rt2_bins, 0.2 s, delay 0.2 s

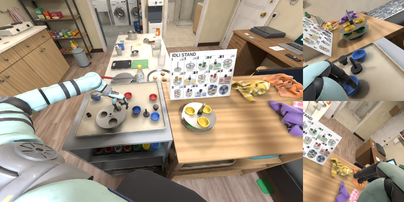R 393 -366 530, 0 0 -100, 100 0 0, 81, tips 13 -10 103, 18 89 104, 3 89 105. L 399 341 79, -27 -21 -94, -59 81 -1, 23, tips 12 -14 105, 13 -64 105, 6 -36 63. Base. Head 22 45. Camera 99 31 578, 61 26 -74, 37 -93 -2

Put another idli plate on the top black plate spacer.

0 128 128 128 128 128 128 0 128 128 128 128 128 128 128 128 128 122 148 125 128 128 113 182 128 128 128 128 128 128 128 128 128 128 128 128 128 128
